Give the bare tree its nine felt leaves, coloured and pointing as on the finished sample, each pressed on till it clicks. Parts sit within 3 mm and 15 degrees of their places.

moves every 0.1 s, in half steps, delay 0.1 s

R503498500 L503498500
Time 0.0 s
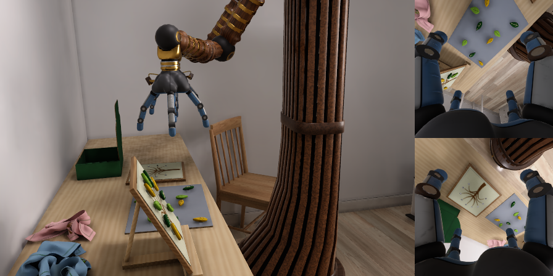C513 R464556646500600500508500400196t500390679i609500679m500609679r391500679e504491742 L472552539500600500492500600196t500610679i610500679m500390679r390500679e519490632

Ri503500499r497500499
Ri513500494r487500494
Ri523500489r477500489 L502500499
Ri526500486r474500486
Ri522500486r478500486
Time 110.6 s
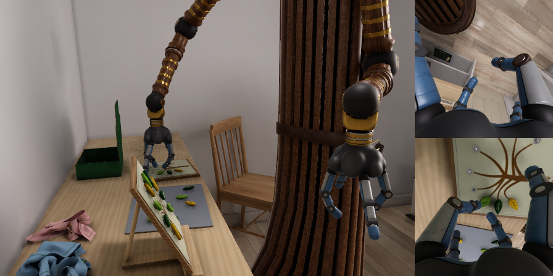C513 R445613627500600500593500462025t500478678i619500675m500523678r382500675e478465686 L592595454500600500600500490056t500538679i646500657m500462679r354500658e644509543

R542458421500554500500t500498501i521500487m500501501r479500487e549542502
R546474407500566500500i515500489r485500489e561568484
R546488404500570500500i510500492m500501500r489500492e564580471
R548496406500570500500t500499500i505500495r494500495e561582458
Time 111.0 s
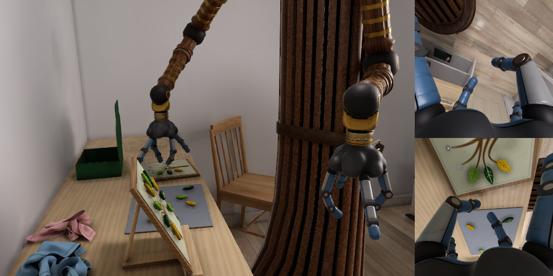C513 R453605610500600500569500427029t500476679i641500661m500524679r359500661e487471687 L592595454500600500600500490056t500538679i646500657m500462679r354500658e644508543

R545500408500570500500e532562451
R545502408500570500500i502500498e498540449
R548502408500568500500e484532445
R548504408502570499500i501500500e483532441
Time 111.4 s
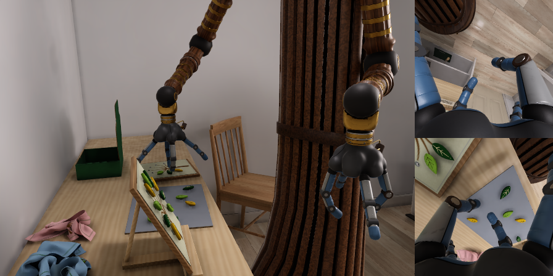C513 R463605589500600500521500402030t500475679i645500658m500525679r354500658e495485677 L592595454500600500600500490056t500538679i646500657m500462679r354500658e644508543

R549508407500570500500e487536437
R548510408500570500500e503542434
R547512411500570500500e522548431
R544516417500558500500
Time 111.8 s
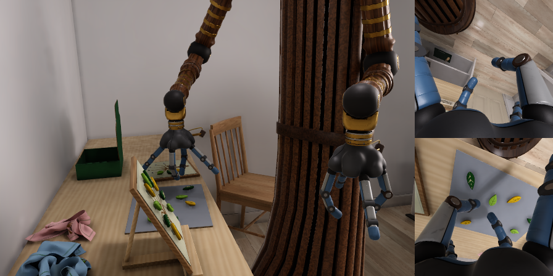C513 R473607569501600500466500406030t500475679i646500657m500525679r354500658e493493663 L592595454500600500600500490056t500538679i646500657m500462679r354500658e644508543

R541516425500544503500e534544436
R533516440500526503500e505524448
R526516454e496514456
R516512467
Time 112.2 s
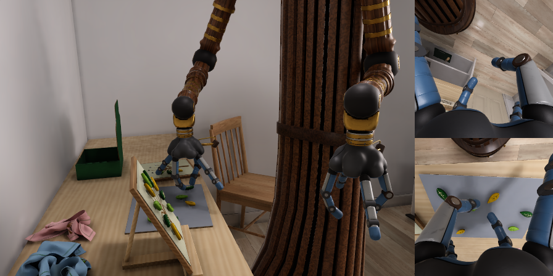C513 R481611553500600501441501419030t500475679i646500658m500525679r354500658e499502649 L592595454500600500600500490056t500538679i646500657m500462679r354500658e644509543

R511506480
R508502491
hold
hold
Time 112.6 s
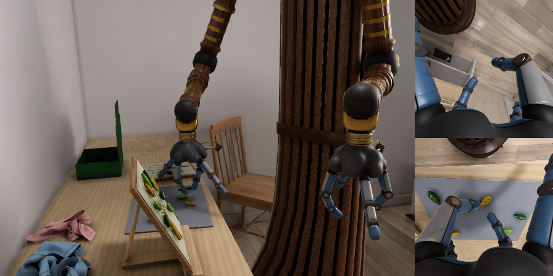C513 R483612549500600500441500419030t500475679i646500658m500525679r354500658e500504644 L592595454500600500600500490056t500538679i646500657m500462679r354500658e644508543

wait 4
R500500500
hold
hold
R503508500
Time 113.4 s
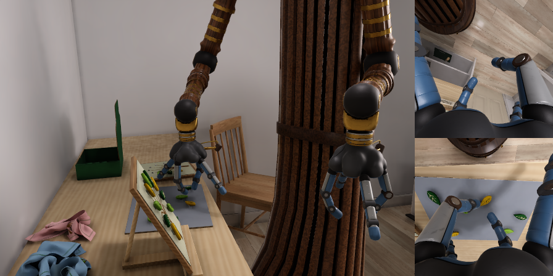C513 R483613549500600500441500419030t500475679i646500658m500525679r354500658e500504644 L592595454500600500600500490056t500538679i646500657m500462679r354500658e644508543

R503516497500502500500t500503498i499500501m500496498r501500501
R502524496t500500501i500500499m500501500r499500500
R503528495t500503499i499500501m500496498r501500501
R503528495t500505498i496500503m500493497r505500504
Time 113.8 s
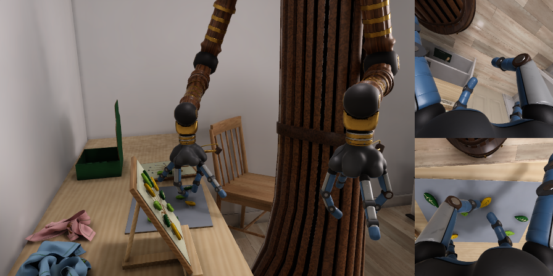C513 R483616548500600500441500420027t500477678i646500658m500523678r354500658e500505642 L592595454500600500600500490056t500538679i646500657m500462679r354500658e644508543

R502526499t500499500i504500497m500501501r500500499
R501522502i503500497r496500496
R503516500r495500496
R501510502t500499501r495500496
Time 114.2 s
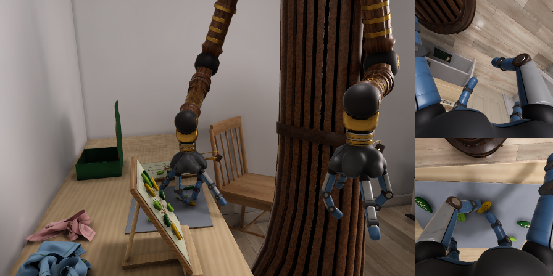C513 R483622548500600500441500420026t500477678i645500658m500522678r360500663e502506639 L592595454500600500600500490056t500538679i646500657m500462679r354500658e644508543

R501506502r495500496
R501504502r497500497
hold
hold
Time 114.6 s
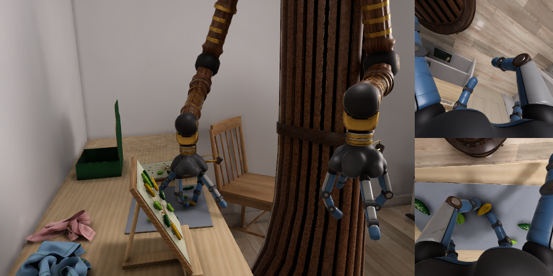C513 R483624548500600500441500419029t500476679i646500658m500524679r355500658e502507638 L592595454500600500600500490056t500538679i646500657m500462679r354500658e644508543

hold
Rt500505500m500496500
hold
Rt500505500m500495500
Rt500505500m500495500
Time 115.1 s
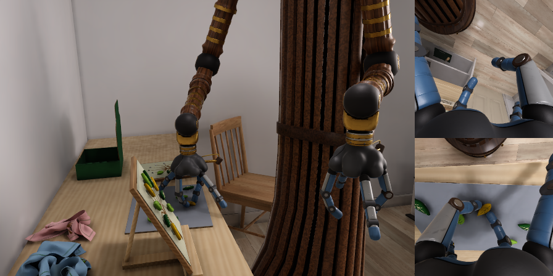C513 R483624548500600500441500420022t500480679i646500658m500521679r354500657e502507638 L592595454500600500600500490056t500538679i646500657m500462679r354500658e644508543

Rt500505500m500495500
Rm500498500
Rt500503497i499500501m500495497r501500501
Rt500506495i494500505m500491494r507500506
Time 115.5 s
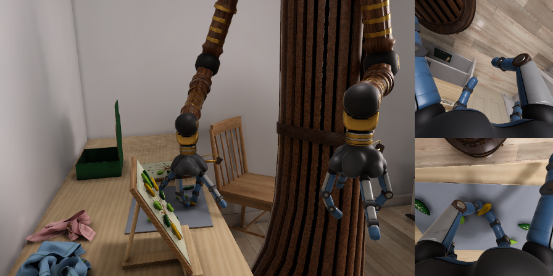C513 R483624548500600500441500420017t500483680i646500658m500519680r354500657e502507638 L592595454500600500600500490056t500538679i646500657m500462679r354500658e644508543

Rt500508495i492500506m500487493
Ri492500506m500489494r508500506
Ri492500506r508500506
Ri492500506r508500506
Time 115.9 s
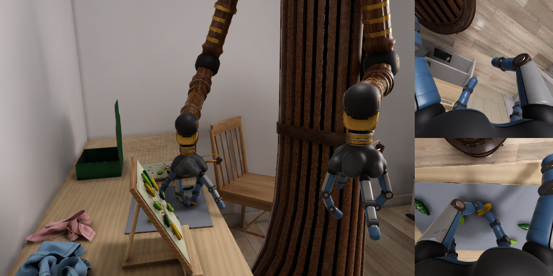C513 R483624548500600500441500420015t500484679i638500664m500518678r362500664e502507638 L592595454500600500600500490056t500538679i646500657m500462679r354500658e644508543

Ri492500505r508500505
Ri492500505r508500505
Ri492500505r508500505
R501488502i492500505r508500505
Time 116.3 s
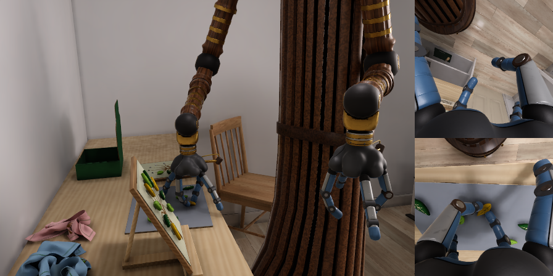C513 R483624548500600500441500420015t500484679i628500670m500518678r372500670e502507638 L592595454500600500600500490056t500538679i646500657m500462679r354500658e644508543

R501472502i491500505r509500505
R497452505i492500504
R493434517500498500500e483484539
R479432542500488500500i496500502r504500502e470470557
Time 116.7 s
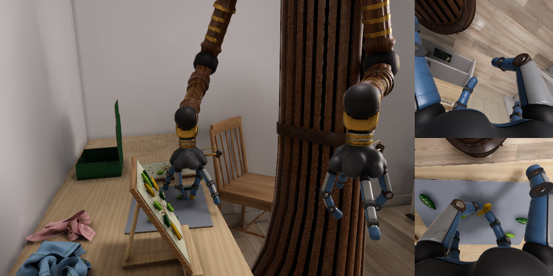C513 R482616548500600500441500419015t500484679i618500676m500518678r381500676e500505641 L592595454500600500600500490056t500538679i646500657m500462679r354500658e644508543

R461442571500474500500e449452573
R448460593500462497500e438436581
R442480604500456497500e436428576
R441492606500454500500e440424571
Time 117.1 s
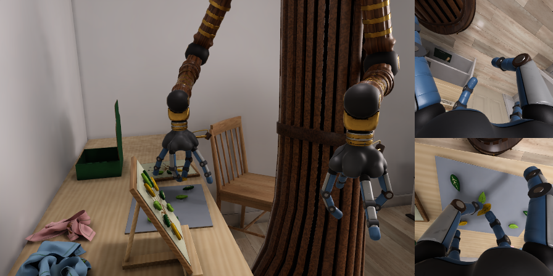C513 R473605565500600500460499408015t500484679i616500677m500518678r384500677e491495657 L592595454500600500600500490056t500538679i646500657m500462679r354500658e644508543

R441498606500452500500e443424563
R443500605502452499500
R443500605502454499500
R443500605499454498500
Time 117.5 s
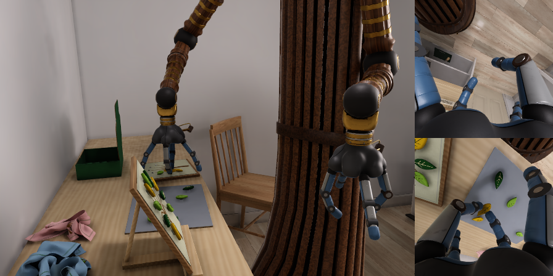C513 R460605588500600500496500400015t500484679i615500677m500518678r384500677e478478671 L592595454500600500600500490056t500538679i646500657m500462679r354500658e644508543

R443502605499454498500
R442504604500456500500e481446533
R445506601500456500500e495460531
R451508593500460500500e502472527
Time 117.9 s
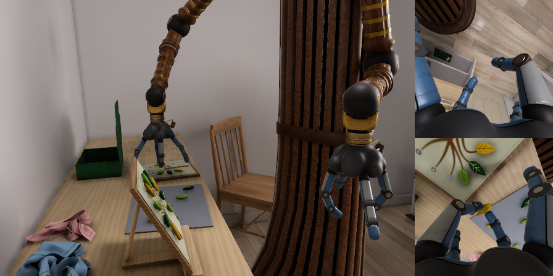C513 R447607612500600499531499405015t500484679i615500677m500518678r384500677e470462680 L592595454500600500599500490056t500538679i646500657m500462679r354500658e644508543

R456508581500470500500e515488524
R464508568501484502500e529506525
R473508555501494502500e527510519
R482506540e514504509
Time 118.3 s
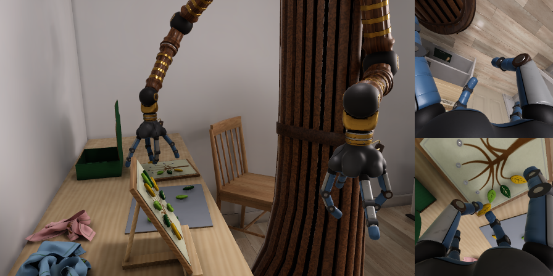C513 R437609629500600500549499413015t500484679i615500677m500518678r384500677e473459686 L592595454500600500600500490056t500538679i646500657m500462679r354500658e644508543

R487502527
R493502514
R498500507
hold
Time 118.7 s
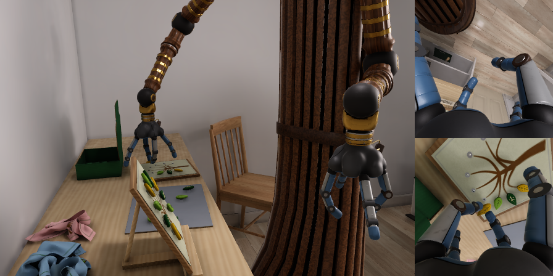C513 R434610634500600500549500413015t500484679i615500677m500518678r384500677e475459687 L592595454500600500600500490056t500538679i646500657m500462679r354500658e644509543

hold
hold
hold
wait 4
R505498496
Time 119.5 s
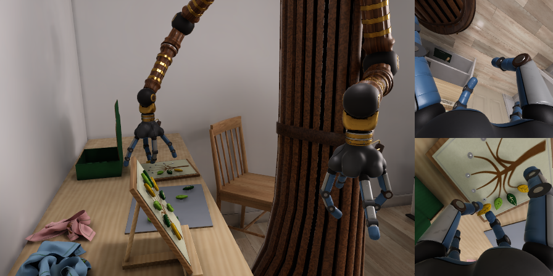C513 R434610635500600500549500413015t500484679i615500677m500518678r384500677e475459687 L592595454500600500600500490056t500538679i646500657m500462679r354500658e644509543

hold
hold
hold
R503510500
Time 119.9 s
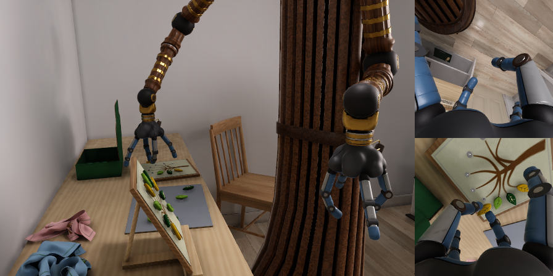C513 R434610634500600500549500413015t500484679i615500677m500518678r384500677e475460687 L592595454500600500600500490056t500538679i646500657m500462679r354500658e644509543

R504524502
R506532500
R504534499
R503528497
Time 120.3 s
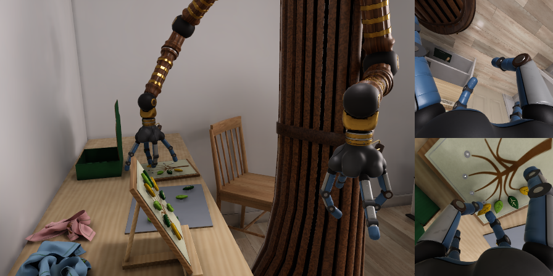C513 R435616634500600500549500413015t500484679i615500677m500518678r384500677e475463685 L592595454500600500600500490056t500538679i646500657m500462679r354500658e644509543

R503520500
R503514500e509516492
R503508500e516518497
R502506499e517520498
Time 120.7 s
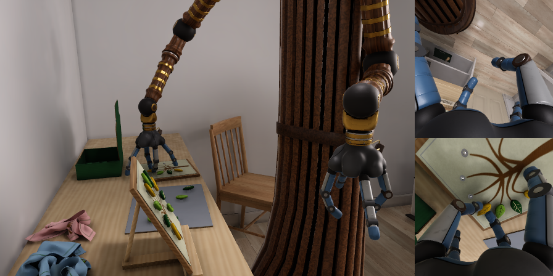C513 R435621634500600500549500413015t500484679i615500677m500518678r384500677e476467682 L592595454500600500600500490056t500538679i646500657m500462679r354500658e644508543

R503506500e517518498
R501504502e511512498
hold
hold
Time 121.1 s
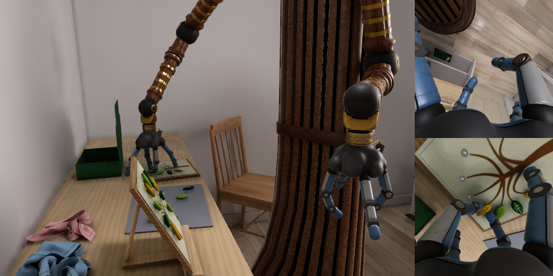C513 R434622634500600500549500413015t500484679i615500677m500518678r384500677e480470682 L592595454500600500600500490056t500538679i646500657m500462679r354500658e644508543

hold
R504502499t500509495i502500499m500486492r499500499
Rt500516490i504500498m500476485r497500498
R504504499t500521486i503500498m500470479r498500499
R504506499i501500500m500470480r499500500
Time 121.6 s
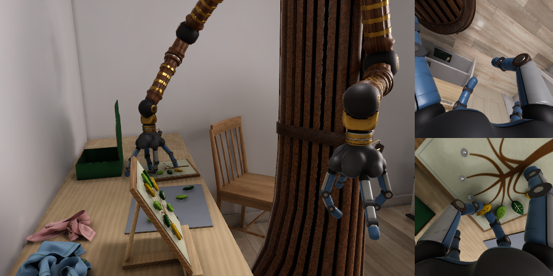C513 R434622634500600500549500413014t500484678i617500677m500517678r383500677e480470682 L592595454500600500600500490056t500538679i646500657m500462679r354500658e644508543

R504508499i498500501r502500501
R504510499
R504512499
R504514499
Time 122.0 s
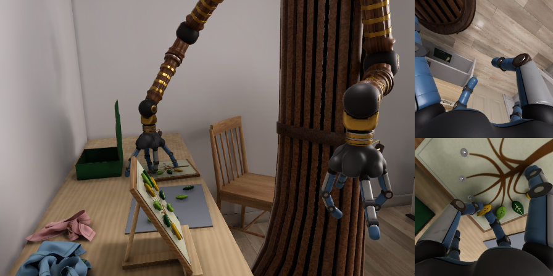C513 R434622634500600500549500413013t500484678i617500677m500517677r383500677e480471681 L592595454500600500600500490056t500538679i646500657m500462679r354500658e644508543

R504514499
hold
R504514499
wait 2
R504510499t500511494m500484491
R504506499t500501500m500499500
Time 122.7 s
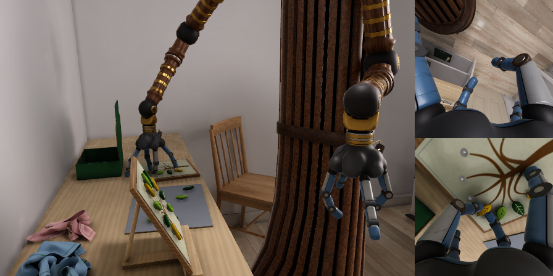C513 R434623634500600500549500413013t500485677i616500677m500517677r384500677e480471681 L592595454500600500600500490056t500538679i646500657m500462679r354500658e644508543

R504502499t500499500m500501500
R504494499t500499500m500501500
R504476499t500499499m500501499
R507456496t500500499
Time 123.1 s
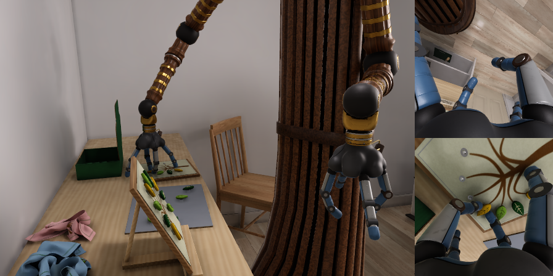C513 R434622634500600500549500413018t500482678i616500677m500519678r384500677e480471681 L592595454500600500600500490056t500538679i646500657m500462679r354500658e644508543

R518436484t500498500i507500497m500501500r493500497
R534426466t500497501i517500491m500502501r483500491
R557440437t500497501i517500490m500502502r481500489
R577462415i516500490m500502502r484500489
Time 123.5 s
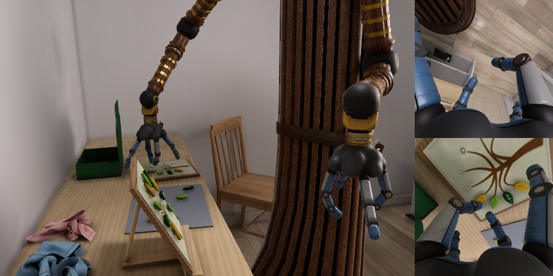C513 R438609630500600500549500413020t500481678i623500674m500520677r377500674e481464688 L592595454500600500600500490056t500538679i646500657m500462679r354500658e644508543

R584482401t500498501i513500490m500502501r487500490
R578494395i511500491r489500491
R567502389i507500494
R555504383500504497500i505500496
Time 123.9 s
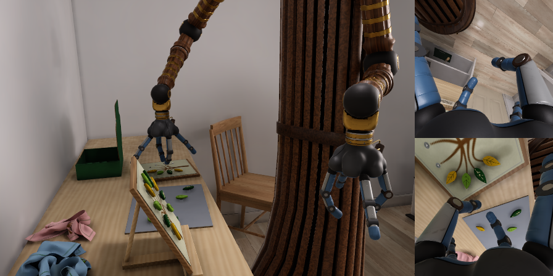C513 R455604610500600500549500413024t500478679i641500662m500522679r359500661e483469686 L592595454500600500600500490056t500538679i646500657m500462679r354500658e644508543

R537506378500512500500e505568427
R522508373500518500500r499500499e511574419
R508508372500522500500e509572407
R495508372500524500500
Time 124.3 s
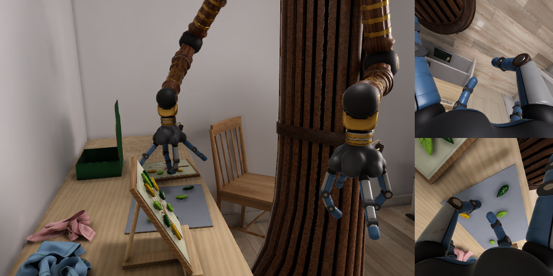C513 R463606582501600500542500409025t500478679i646500657m500522679r355500658e484483670 L592595454500600500600500490056t500538679i646500657m500462679r354500658e644508543

R485510373500522503500
R479512375500522503500
R480510385500520503500
R480508395500518503500e513534399
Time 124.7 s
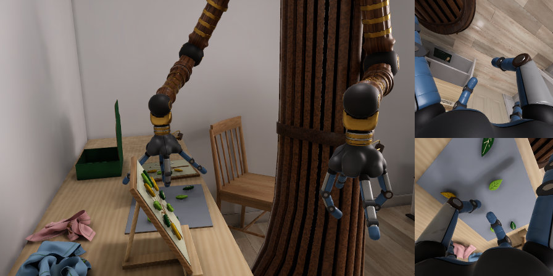C513 R460609554502600500524500403025t500478679i646500657m500522679r354500658e485497645 L592595454500600500600500490056t500538679i646500657m500462679r354500658e644509543

R481508408498518504500e519528406
R483506419497514503500e517520416
R484506424497512503500e520518419
R485506431498508504500e515512426
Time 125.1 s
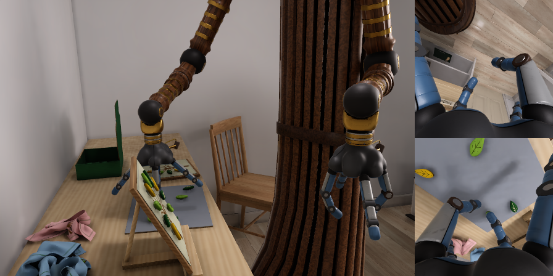C513 R456611533502600501512501401025t500478679i646500657m500522679r354500658e488503624 L592595454500600500600500490056t500538679i646500657m500462679r354500658e644508543

R487504442e494498439
R487502458
R489500472
R497498487
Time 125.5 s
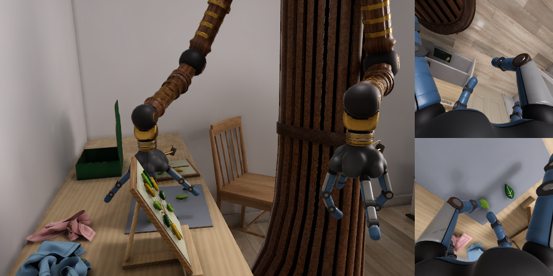C513 R453612520501600501508501400025t500478679i646500657m500522679r354500657e487503609 L592595454500600500600500490056t500538679i646500657m500462679r354500658e644508543

R499498498
hold
hold
hold
